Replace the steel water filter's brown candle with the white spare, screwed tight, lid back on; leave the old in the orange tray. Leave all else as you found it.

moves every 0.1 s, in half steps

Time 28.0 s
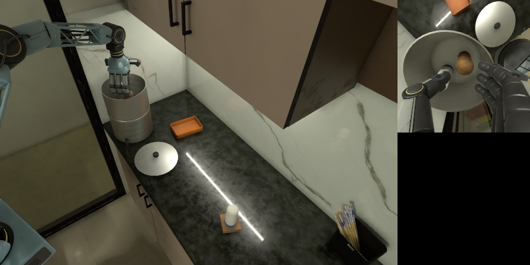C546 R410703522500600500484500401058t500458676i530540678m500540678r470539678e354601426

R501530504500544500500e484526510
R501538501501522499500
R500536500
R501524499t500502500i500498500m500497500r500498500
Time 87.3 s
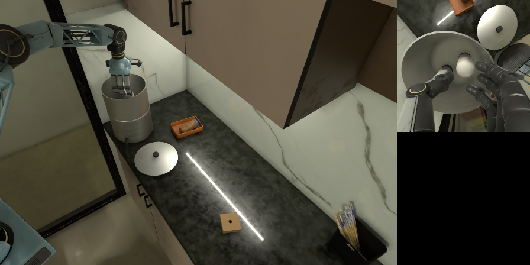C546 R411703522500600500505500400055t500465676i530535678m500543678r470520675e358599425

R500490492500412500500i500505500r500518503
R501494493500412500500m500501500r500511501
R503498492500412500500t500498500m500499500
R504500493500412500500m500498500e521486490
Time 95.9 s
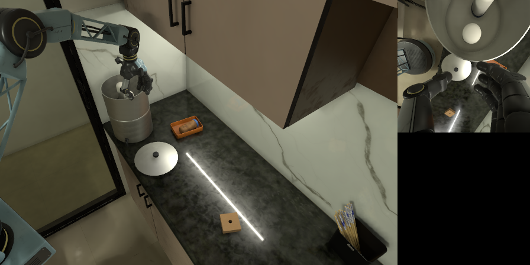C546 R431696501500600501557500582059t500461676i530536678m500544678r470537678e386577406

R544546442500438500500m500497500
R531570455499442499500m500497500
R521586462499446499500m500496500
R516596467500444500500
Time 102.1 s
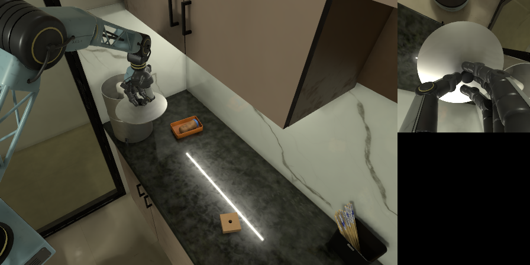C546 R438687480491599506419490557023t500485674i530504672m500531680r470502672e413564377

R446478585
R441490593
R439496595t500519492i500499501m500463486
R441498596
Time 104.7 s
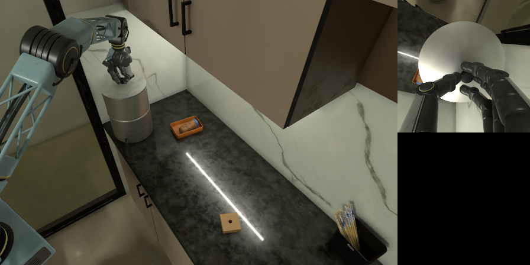C546 R408696530491599506418490557023t500483675i530502672m500530680r470501672e399596415

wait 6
Rt500511496m500480494
Rt500500499m500499500
Rt500499500i500501500m500501500r500501500
hold
Rt500500499i500502500m500500499r500502500
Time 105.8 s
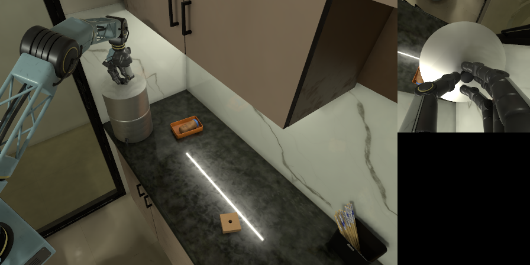C546 R408696530491599506419489557027t500481675i530502672m500532681r470502672e399596415

R500496500t500499499i500502500m500500499r500502500
R499478499t500495500i500506501m500504499r500506501
R499456496t500497500i500508502m500500499r500508502
R497432486499500496500t500495500i500513503m500501499r500513503
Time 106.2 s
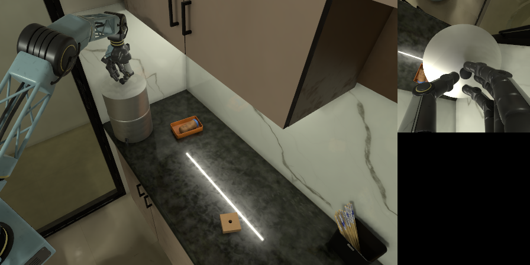C546 R407690529492599506418490557032t500478675i530509673m500534679r470509673e398594414

R494418477496500493500t500493501i500516504m500502499r500517504
R489410469494500492500t500490501i500518504m500505499r500518504
R489412463492500492500t500488501i500517503m500508499r500517503
R490428467493500493500t500487501i500516502m500509500r500516502
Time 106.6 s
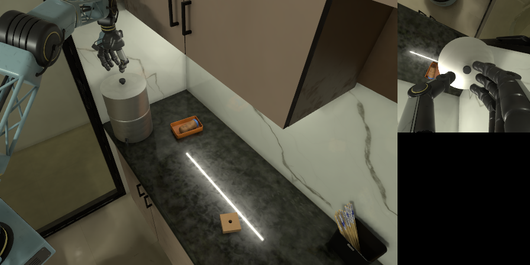C546 R406671522498600502418497557048t500467676i530529678m500539678r470529677e393583409

R493450479494500494500t500487500i500514501m500510500r500514501
R497476492t500487500i500513500m500511500r500513500
R500494497t500487500i500512500m500511500r500512500
Rt500487500i500512500m500512500r500512500
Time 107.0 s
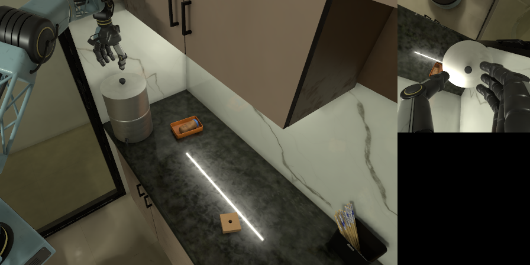C546 R405666520500600500418500557076t500453676i530545678m500552678r470545678e391580407

Rt500488500i500512500m500512500r500512500
Rt500488500i500512500m500512500r500512500
Rt500488500i500512500m500511500r500512500
Rt500487500i500512500m500511500r500512500
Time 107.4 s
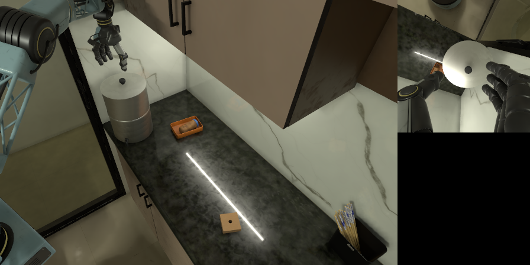C546 R405666520500600500418500557104t500439676i530560678m500566679r470560678e391580407

Rt500487500i500512500m500511500r500512500
Rr500509500
Rt500494499m500504499
Rm500500499
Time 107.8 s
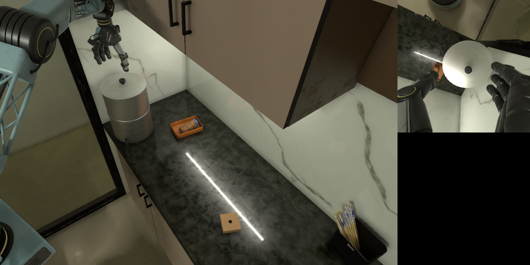C546 R405666520500600500418500557122t500429676i530570678m500575678r470570678e391580407

Rm500498500
Rm500498500
Rt500499500m500497500
Rm500497500
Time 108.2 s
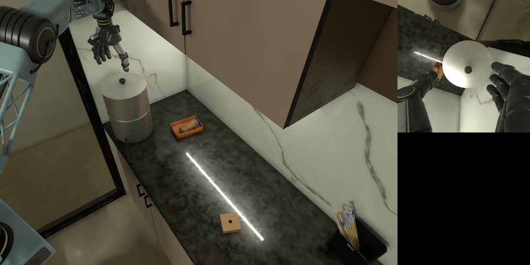C546 R405666520500600500418500557121t500428676i530570678m500572678r470570678e391580407

hold
hold
hold
hold
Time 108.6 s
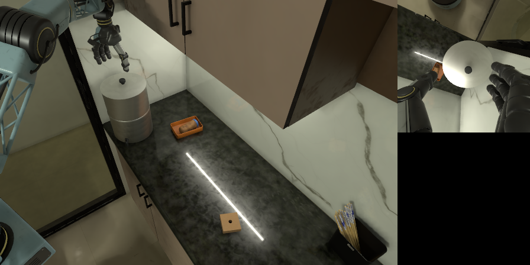C546 R405666520500600500418500557120t500427676i530570678m500571678r470570678e391580407

done
